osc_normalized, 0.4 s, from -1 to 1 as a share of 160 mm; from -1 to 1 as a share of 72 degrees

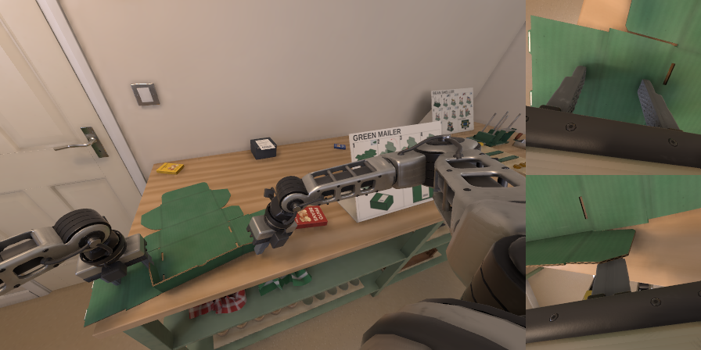R 359 -165 42, 15 31 -94, -1 -95 -31, 0. L 472 144 16, 14 0 -99, -1 -100 0, 65. Base. Head -29 35. Camera 113 -43 485, 72 -39 -58, -48 -88 0

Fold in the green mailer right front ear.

[0.325, 0.050, -0.078, 0.000, 0.036, 0.011, 1.00, 0.000, 0.000, 0.000, 0.000, 0.000, 0.000, -0.20, 0.000, 0.000, 0.000, 0.000, 0.000]
